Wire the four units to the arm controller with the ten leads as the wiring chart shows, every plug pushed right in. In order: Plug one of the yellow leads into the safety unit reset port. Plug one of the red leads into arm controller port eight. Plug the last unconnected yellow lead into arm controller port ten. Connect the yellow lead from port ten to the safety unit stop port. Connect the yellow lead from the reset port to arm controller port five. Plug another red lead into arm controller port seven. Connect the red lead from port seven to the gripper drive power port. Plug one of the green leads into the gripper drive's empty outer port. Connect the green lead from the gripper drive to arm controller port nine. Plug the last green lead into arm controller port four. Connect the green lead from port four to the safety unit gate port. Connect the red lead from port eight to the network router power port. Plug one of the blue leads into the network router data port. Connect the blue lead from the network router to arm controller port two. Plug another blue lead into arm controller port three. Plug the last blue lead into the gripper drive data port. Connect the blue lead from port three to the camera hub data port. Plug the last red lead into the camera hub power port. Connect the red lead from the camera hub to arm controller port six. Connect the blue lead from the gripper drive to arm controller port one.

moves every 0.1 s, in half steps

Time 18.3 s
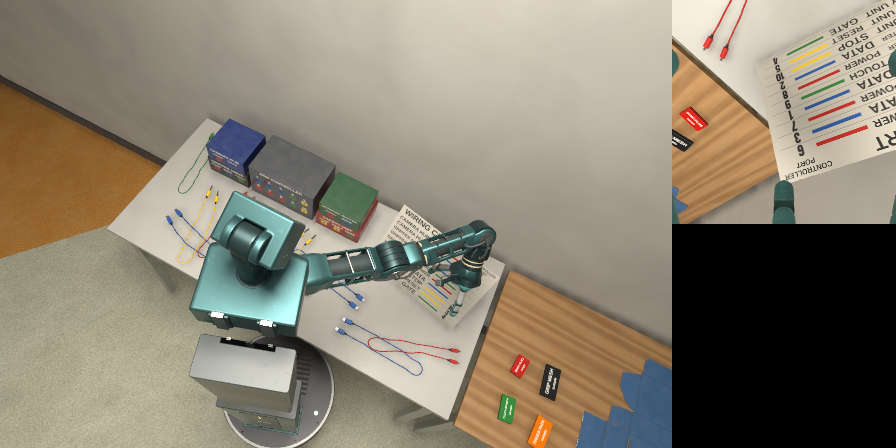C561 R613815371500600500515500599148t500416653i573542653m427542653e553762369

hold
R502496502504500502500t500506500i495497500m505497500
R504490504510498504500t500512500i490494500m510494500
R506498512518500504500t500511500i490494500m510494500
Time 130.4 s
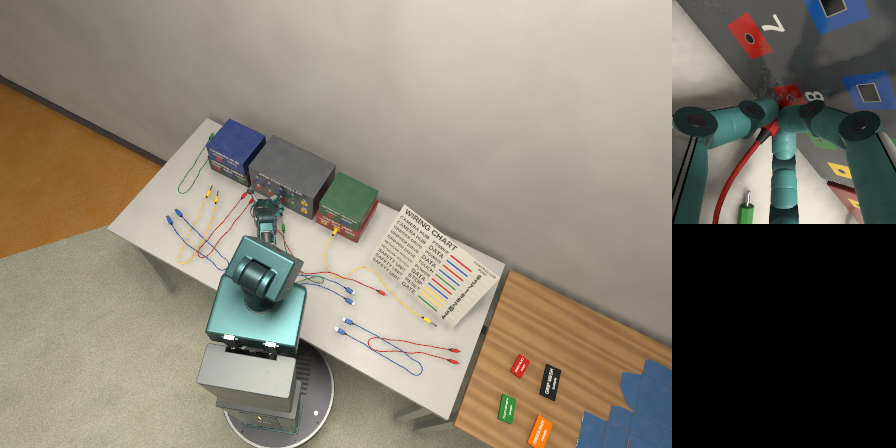C561 R467894487541561568590460481005t500486652i504502647m488507652e469858380

Rt500499500m501500500
Ri501500500m499500500
Rt500499500i502501500m499501500
Rt500498499i503502500m498501499
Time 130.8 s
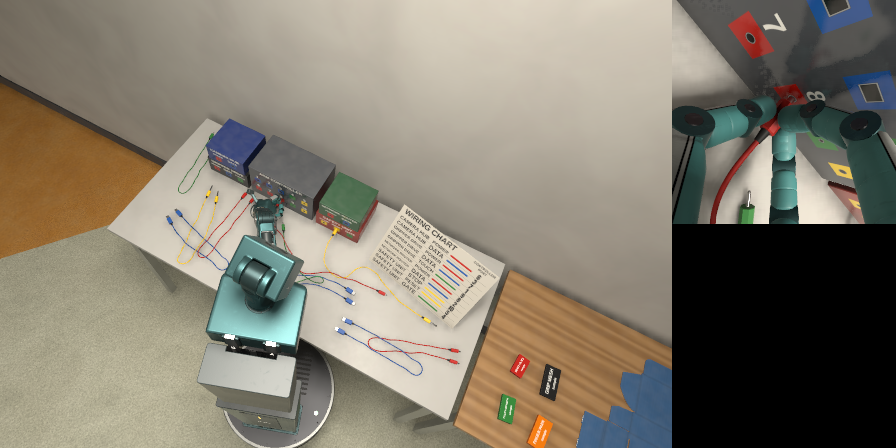C561 R467894488541561568590460481008t500484652i504502647m486508652e469858380

Rt500498500
Rt500498500
hold
R498502496506500498500i505503503m500500501
R494504490516498492500i507504504
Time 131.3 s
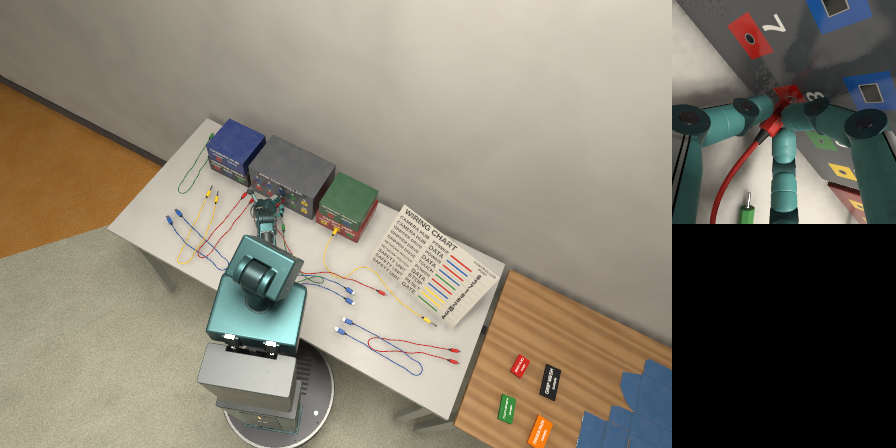C561 R467894487542559569589460481012t500482652i507504648m485509652e469859379

R492504484522496488500i508504504m500500501
R492504482524494485500
R492506482524494485500t500501500i502501501m501499499
R492508482524496487500t500504498i496498498m505497497
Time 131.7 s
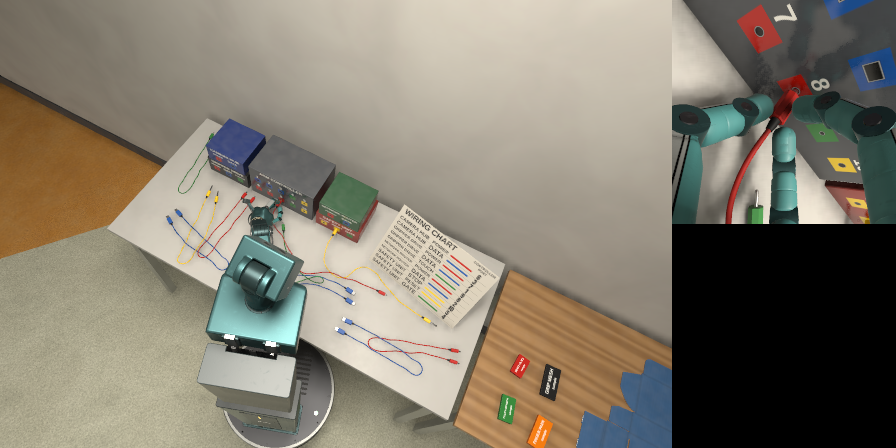C561 R465895484544542579586455477018t500482652i514508652m485509652e469862370

R494508488518496492500t500502500i500500501m502499500
R496506494508498496500t500501500i499499500m502499500
Rt500503499i496498498m504498498
Rt500500501i500500501m500500501
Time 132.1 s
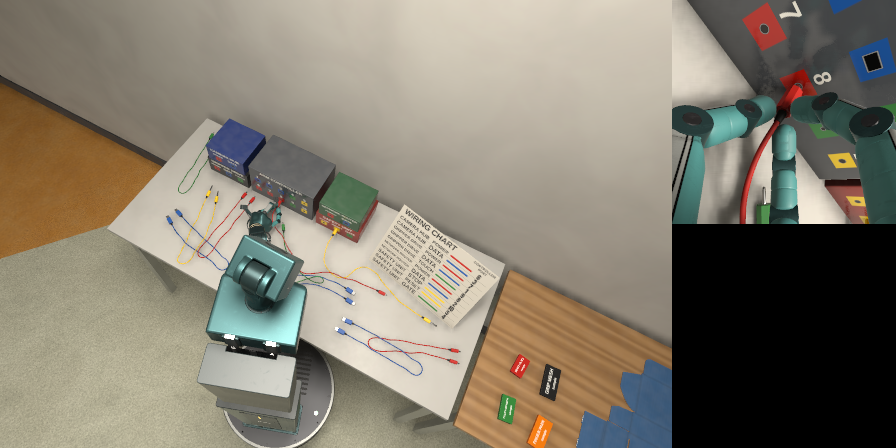C561 R464896483544534583585453474012t500485652i512507651m488507651e469863366

R502500500t500503501i498499501m502499501
Rt500502501
Rt500501500i499500500m501500500
Rt500504498i495497497m505497497
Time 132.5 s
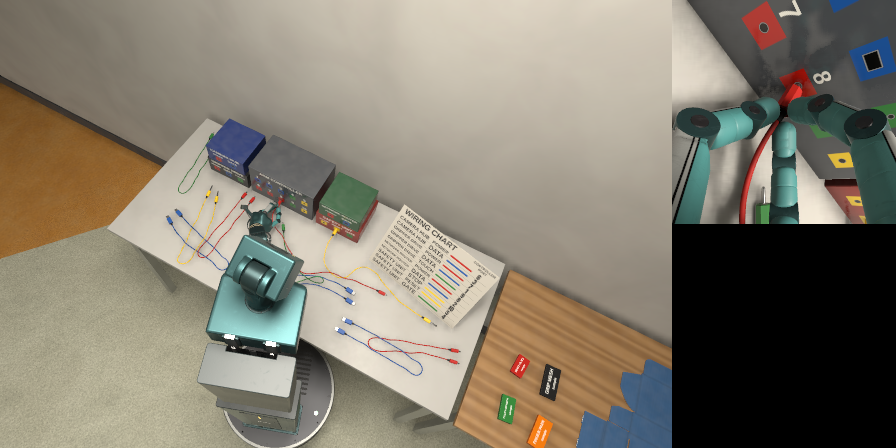C561 R464896483544534583585453474008t500487652i510506652m489506652e469863366

Rt500502500i499499500m502499500
Rt500502499i497498499m503498499
Rt500505498i495497498m506496497
Rt500508496i490494495m511494494
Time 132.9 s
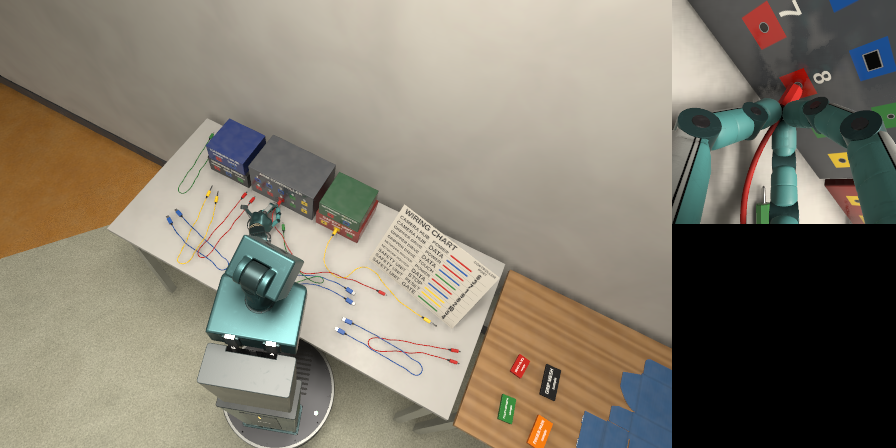C561 R464896483544534583585453474002t500489652i506504650m491505652e469863366

Ri492495495
R500496500
R500494500
R500492500t500505498i500500501m506497497
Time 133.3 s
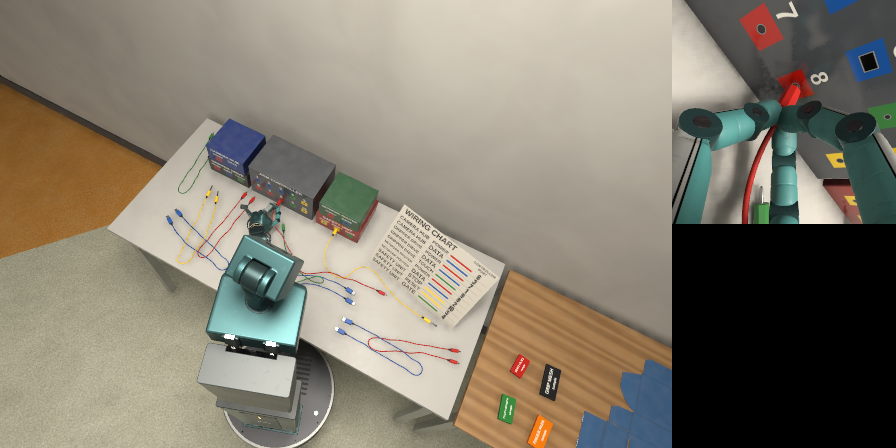C561 R464895482544534583585453474000t500490652i503501648m492505651e469863366

R500494502
hold
R504498506
R506500510
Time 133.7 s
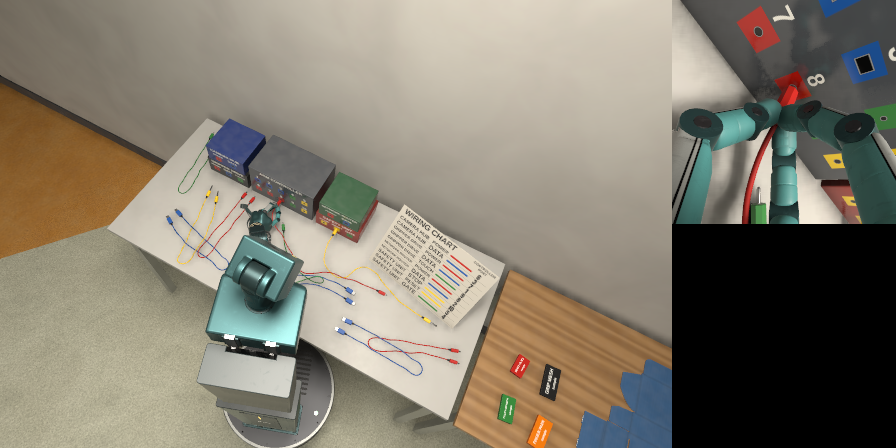C561 R464894483544535583585453474000t500489652i503502649m491505652e469863366

R508500514
R510500518t500504498
R510498520i501501500m505497498
R510498520t500504499i502501501
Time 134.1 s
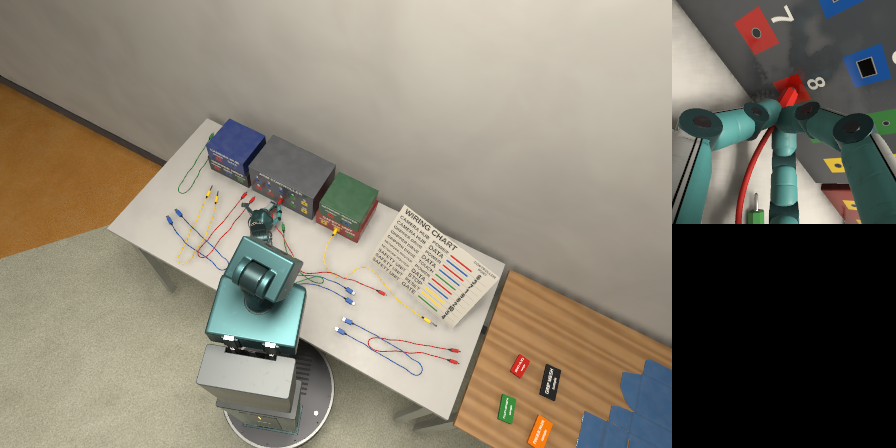C561 R465895484544535583585453475000t500489652i502501648m491505652e469862368

R510498522
Rt500505498i501501501m506496497
hold
Rt500504498i503502502m505497497
Rt500503499i504502503m505497498
R506500510
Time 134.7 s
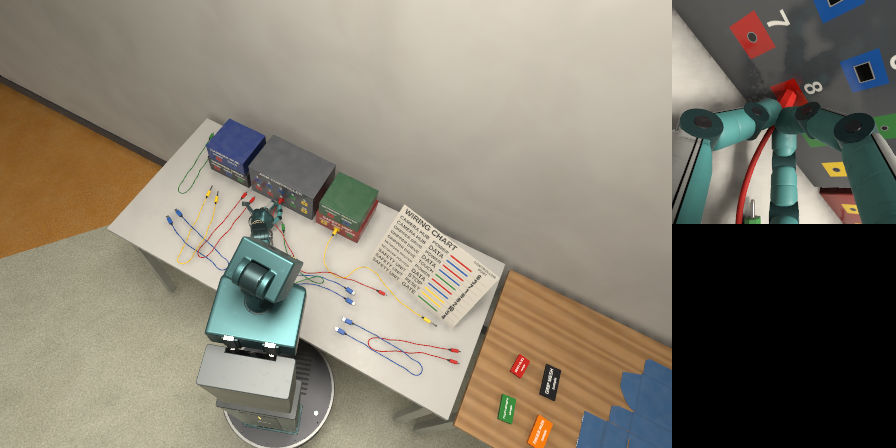C561 R466894485544535583585453475000t500489652i501501647m490506652e469862369

R502500504t500504498i503502502m506497497
R500500502t500503499i504502503m505497498
Rt500499499i508504503m501500498
R502500502t500495500i512507504m496502500
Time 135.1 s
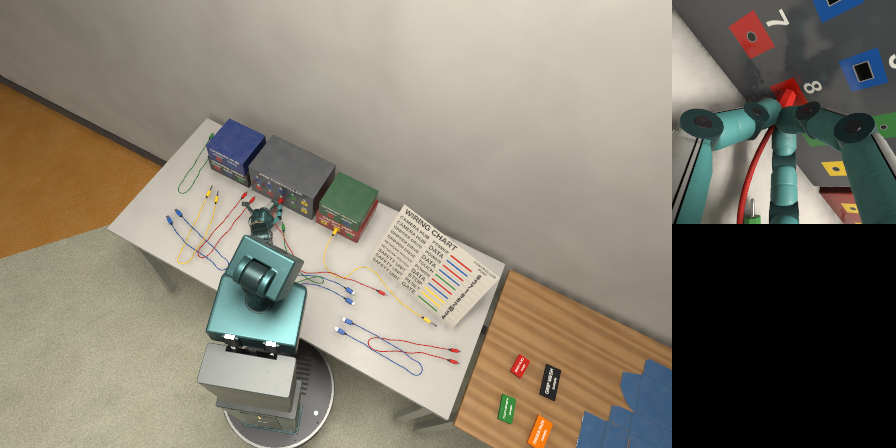C561 R466894485544535583585453474000t500489652i502501648m490506652e469862368

Rt500494500i513508504m495503500
Rt500494501i510506503m494503501
Ri504503502m497502501
R498496496t500496500i505503501m496503500
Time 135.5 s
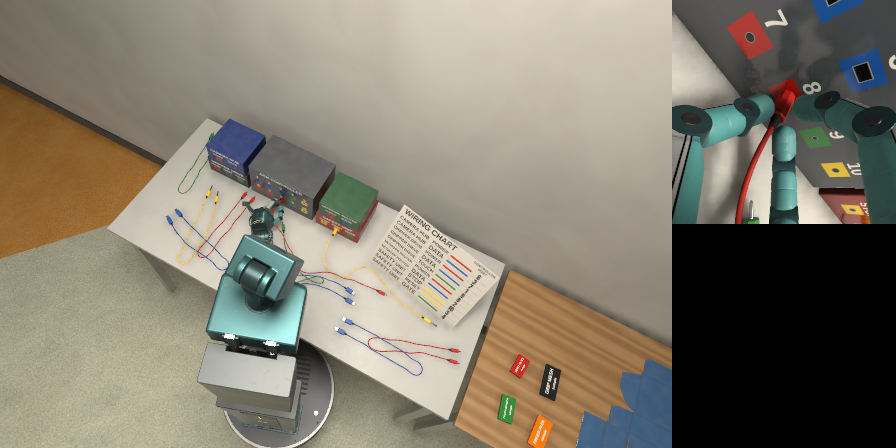C561 R466894485544534583585453474017t500483652i514508652m486508652e469862369

R494490490
R490480482496500502500
R487472476488500506500t500499500
R487470474484500508500
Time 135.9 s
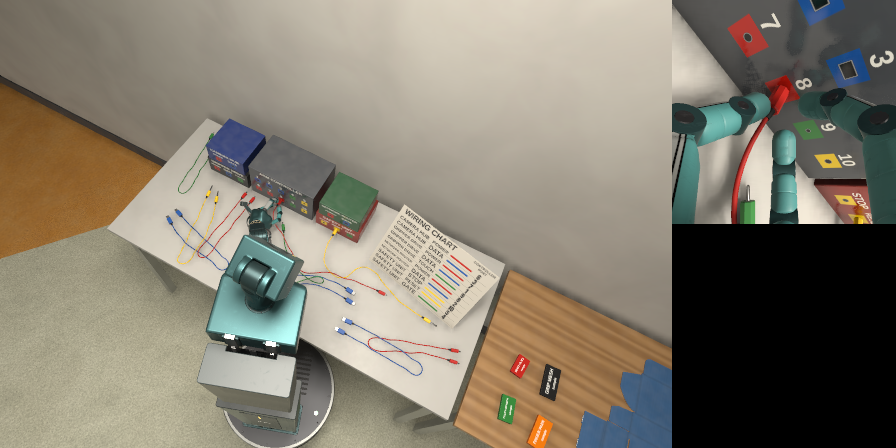C561 R464890482543539581586454476024t500480652i518510653m482510652e469863366

R487472476484500508500
R490476480486500506500
R492482486490500506500
R496490492494500504500
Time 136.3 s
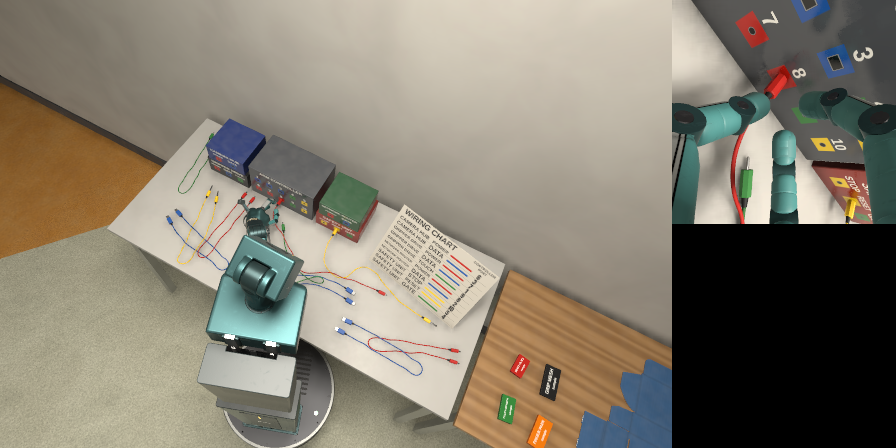C561 R462886477541548578588456481025t500479652i518511653m482510652e469863366

hold
R500498500
hold
hold
R484486496498496500500
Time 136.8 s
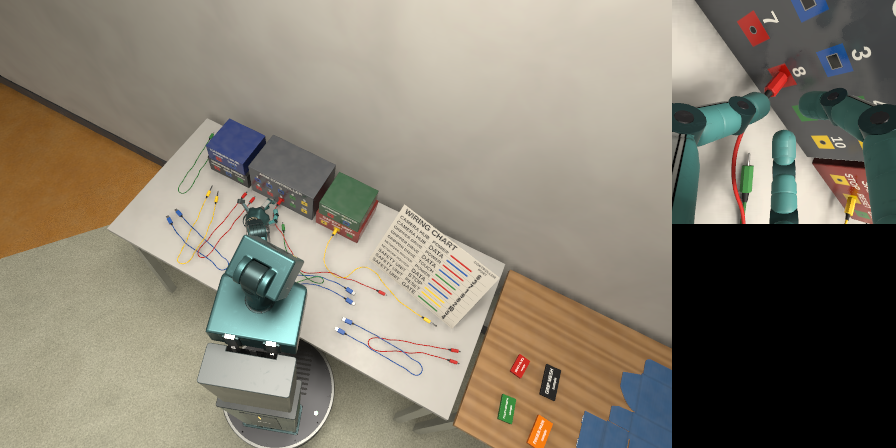C561 R461885477540550577588457481025t500479652i518511653m482510652e469863367

R464474493498490500500
R436476493498484500500
R414488498498480500500
R402502502496480500500
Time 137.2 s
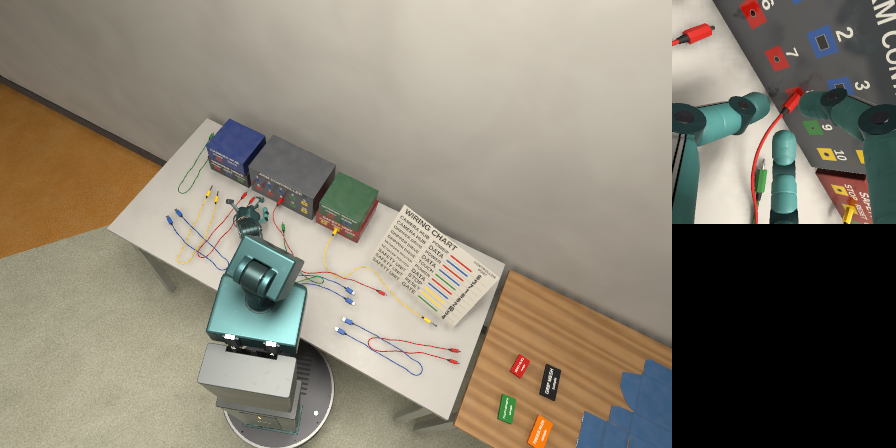C561 R448881476532551580590457492025t500479652i518511653m482510652e466862368

R398514504496480500500
R396520504498478502500
R396524504498478502500
R396524504496478502500
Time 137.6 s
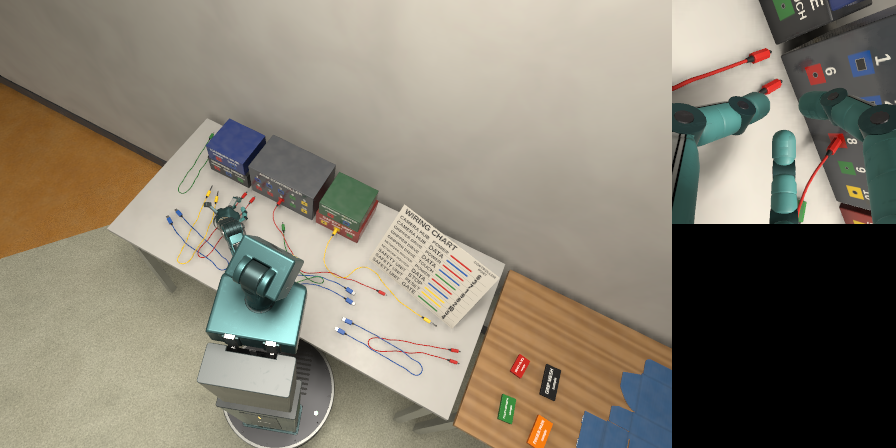C561 R425885477519553583590457506025t500479652i518511653m482510652e460860373

R398524504496478502500
R406528506496480502500
R416532510496480500500
R442530513498484500500
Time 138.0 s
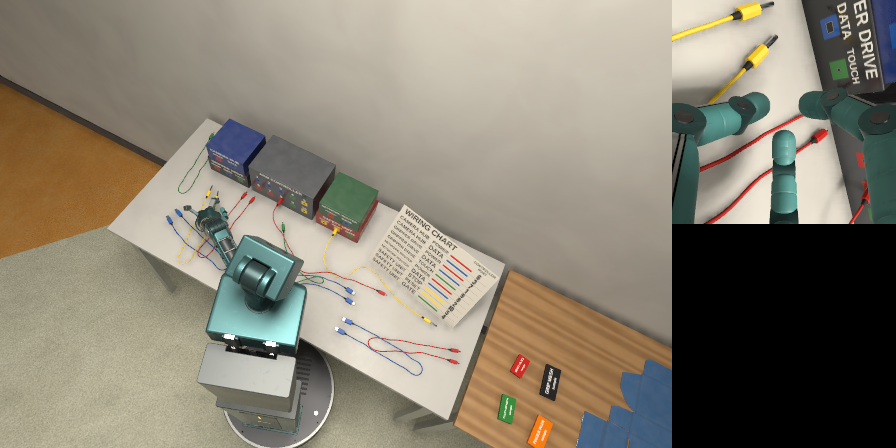C561 R404891478507555583588458521025t500479652i518511653m482510652e452856379

R466526515498488502500
R486514508498492502500
hold
R502500500
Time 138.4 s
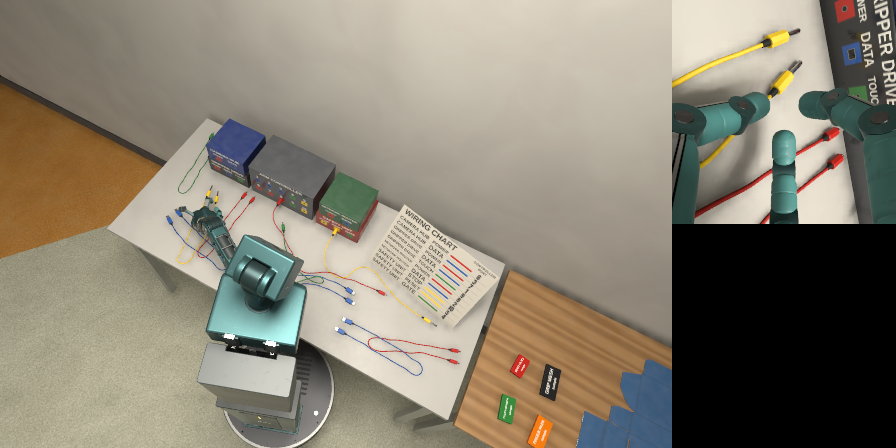C561 R400894480502556583587458526025t500479652i518511653m482510652e450854382

hold
R500502504
R502508520500502500500
R505514540500504500500
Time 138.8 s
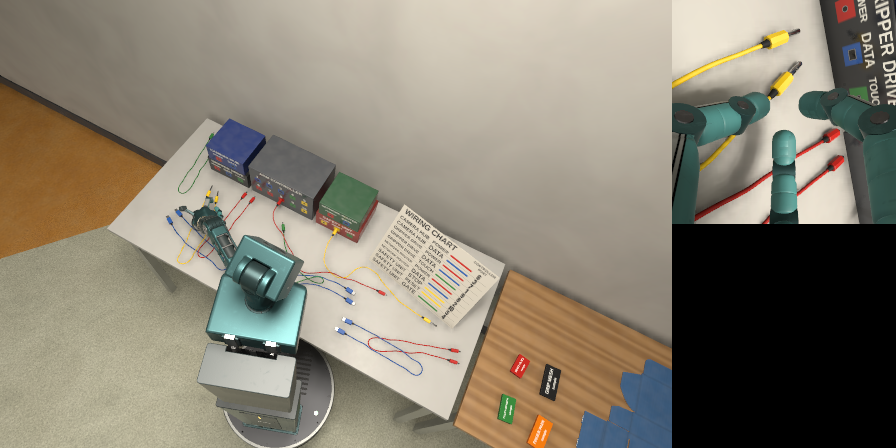C561 R400895482502556583587458526025t500479652i518511653m482510652e450853383

R505520552500504500500
R503522554500504500500
R501522542
R501520526
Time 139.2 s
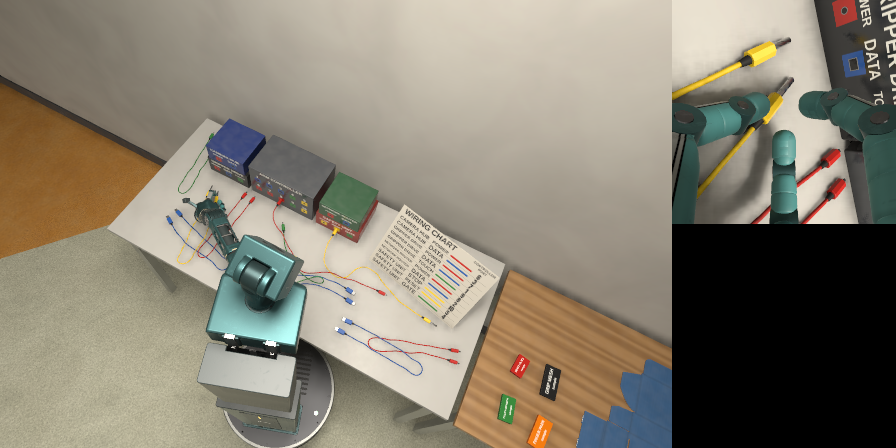C561 R401900493505556583588458523025t500479652i518511653m482510652e446845393

R502522512
R502520508
R500514504
hold
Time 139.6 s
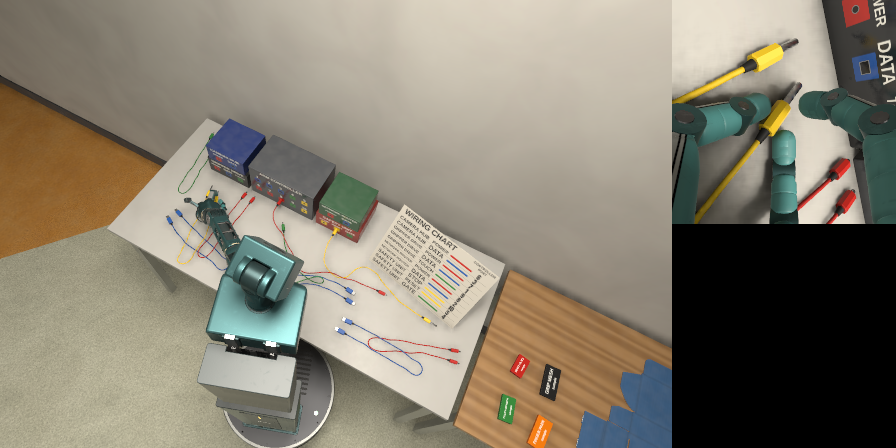C561 R401903495504556583588458523024t500480652i518511653m482510652e444841397

hold
Rt500501501i497498500m501499501
Rt500504501i495497500m503498501
R502506498
Rt500505500i495497500m504498500
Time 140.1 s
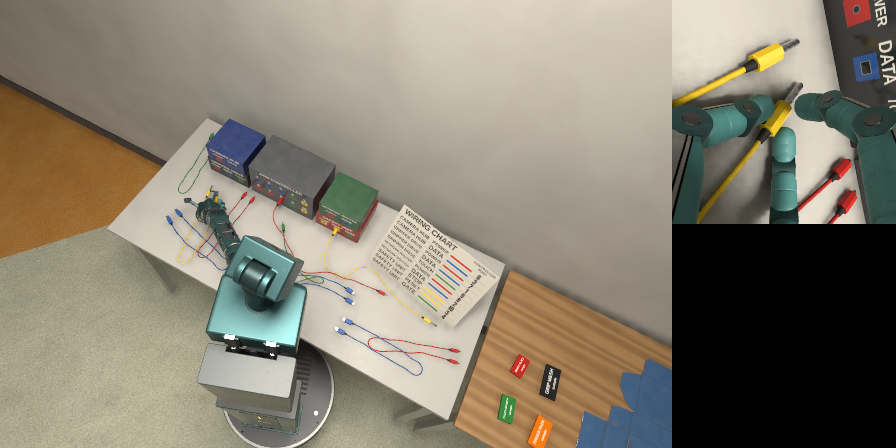C561 R401904495504556583588458523017t500484653i515508653m485509653e444841397

R502506500t500503499i496498498m503498498
R500508500t500505497i493496496m507496496
R500508500t500508496i490494494m511494494
R500508498t500508496i491495495
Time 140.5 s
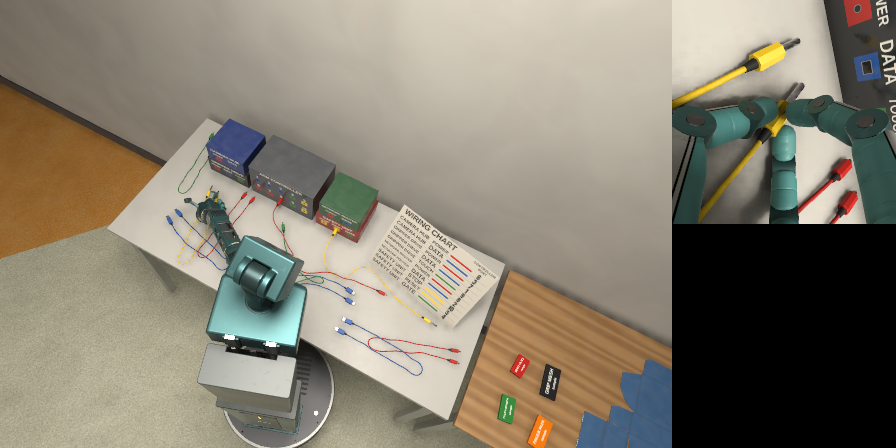C561 R401904495504555583588458523008t500486652i508504649m487507651e444841398

hold
R502506498498502500500i498499499
R502504498
R500494496
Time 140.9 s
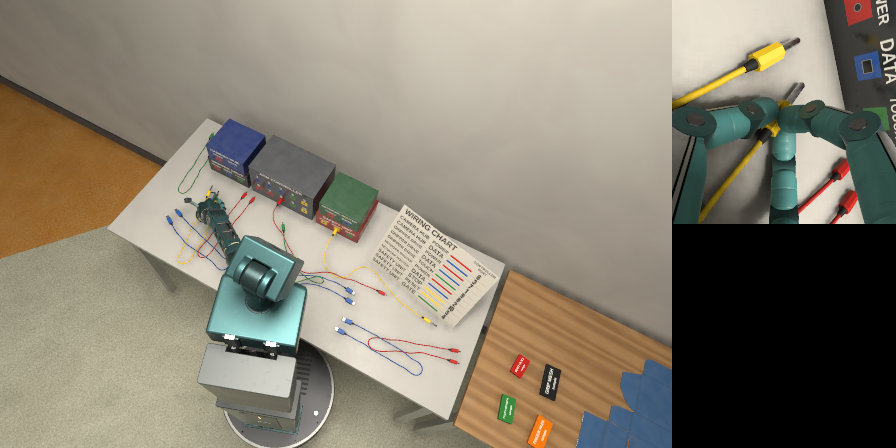C561 R401904495505556583588458523005t500486652i503502647m487507651e444841398

R500482494
R500472494t500506497i501500500m508495496
R500474494t500503499i504502502m505497498
R500474494500498500500t500502499i505503503m503498499
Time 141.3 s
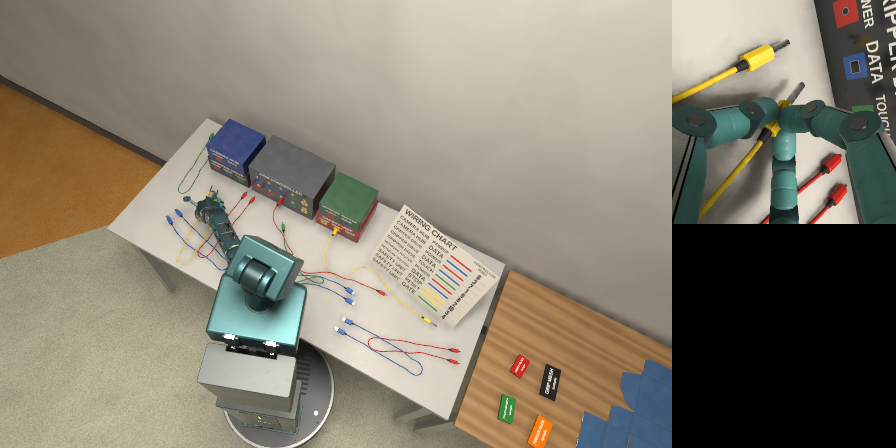C561 R401899494505556583588459523006t500486652i504502647m487507652e445844395

R500476494
hold
R500496500
hold
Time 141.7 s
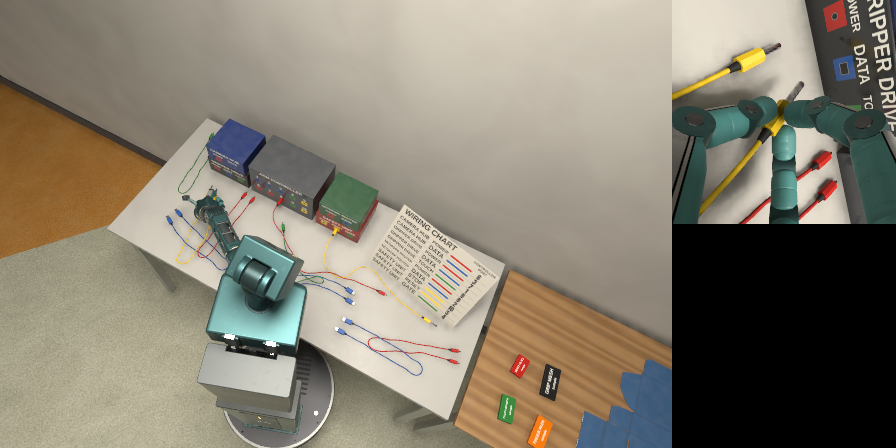C561 R401896493504556582588459524009t500485652i508505650m487508652e446845393

hold
R498486496508502500500
R496470492514502500500
R490454484522502498500
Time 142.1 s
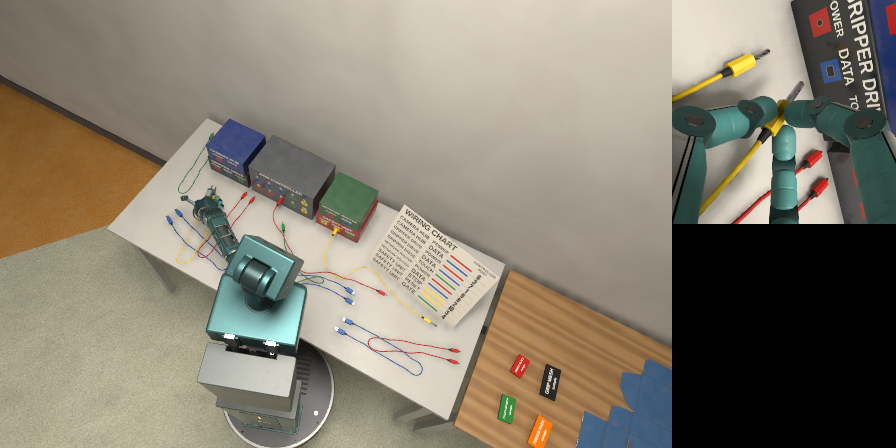C561 R400893492505552585588457521009t500485652i508505650m487508652e447847391

R485440476528504497500
R483430466534504495500
R479422460538504495500
R475420455538504495500t500504498i499499499m506496497
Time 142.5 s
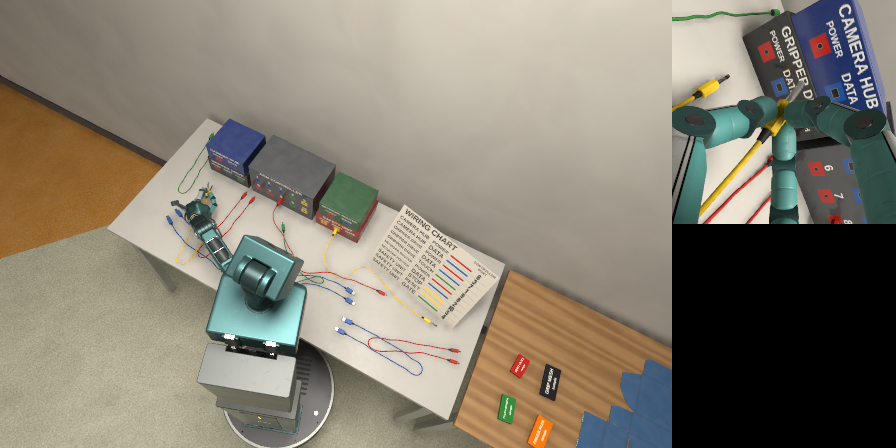C561 R396876485509527596587451506009t500485652i508505650m487508652e447854380

R475422449538504493500t500505498i498499499
R473422445538504493500t500506498i497498498m508495496
R471424443538504493500t500507497i496498498m509495495
R471422441538502493500i496498498m510494495
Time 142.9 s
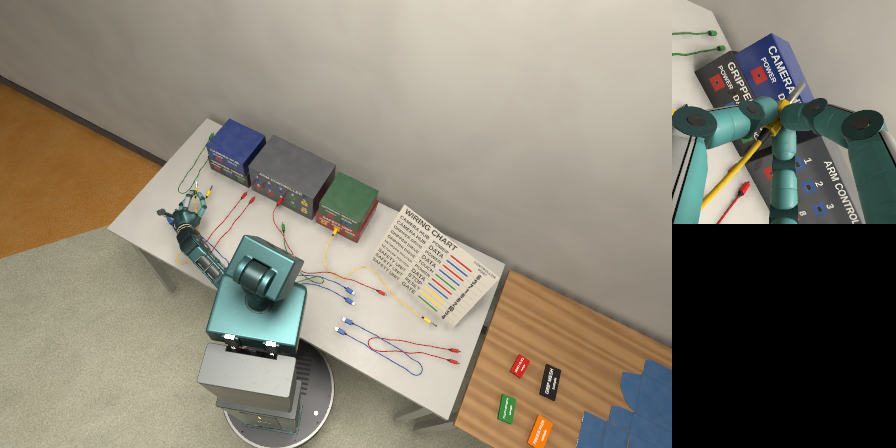C561 R390858473512499599584447490006t500486652i505503648m487507652e447857371

R471422439536502493500
R471422437536502493500m509494495
R471422437536500493500
R471420437534500495500
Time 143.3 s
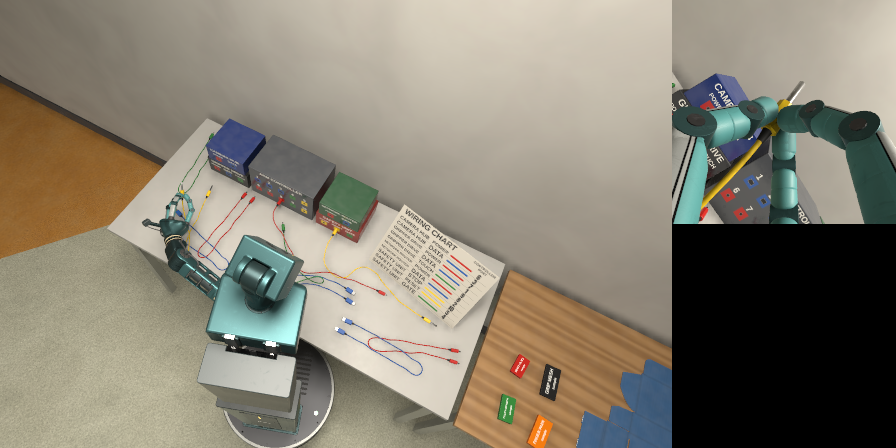C561 R383840459511473596582448476005t500486652i503502647m487507652e446859364

R471420439532500497500
R473420443530500497500
R477422446528500497500t500506497i501501500m507495496
R481430454522500498500t500503498i504502502m504497498
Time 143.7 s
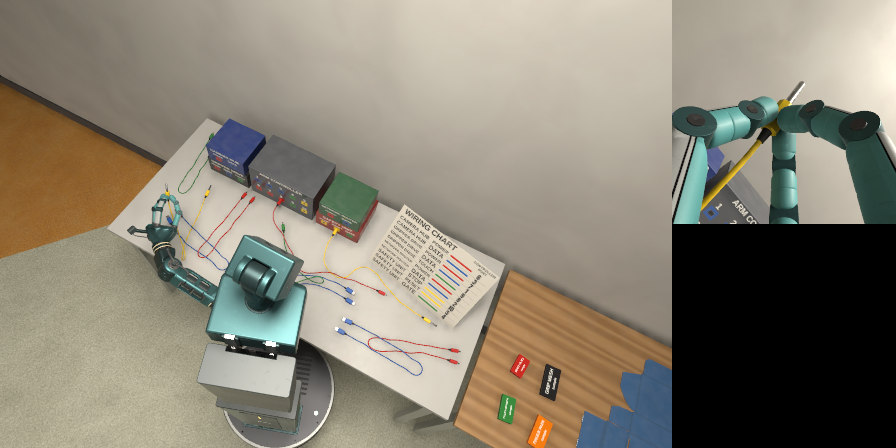C561 R378824447510455589581452467005t500486652i503502647m487507652e444859361

R485436460518502498500t500502499i505503503m503498499
R489440466516502500500
R489438468516502500500t500503499
R491436472514502500500
